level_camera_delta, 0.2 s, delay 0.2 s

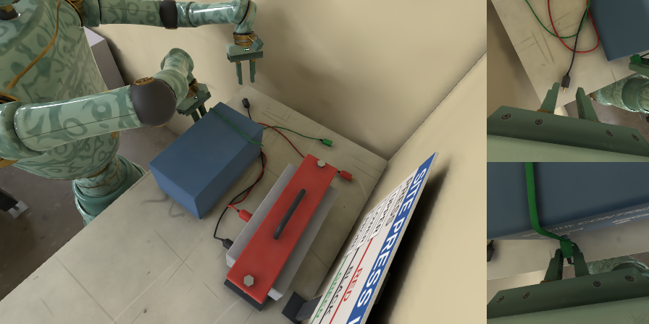R -111 691 601, 29 93 -22, -60 0 -80, 19. L 31 626 748, 10 94 -32, -96 0 -29, 33. Base. Camera 742, 3 84 54, 100 -3 0

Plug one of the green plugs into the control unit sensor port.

R504503496500500501482 L500500500 B500500500
